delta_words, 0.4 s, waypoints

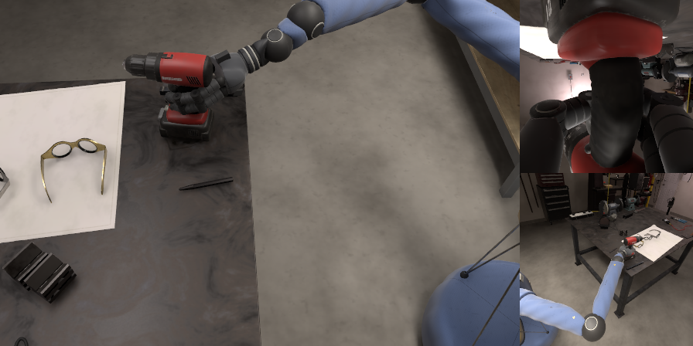R -187 801 785, -87 21 -45, 44 -10 -89, 0, tips 0 -4 173, 15 4 175, -15 4 175. Camera 1822, 0 81 59, 100 -1 0

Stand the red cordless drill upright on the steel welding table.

R right 2 down 12 near 2 tipaway 1t500519489i500487494m500486494
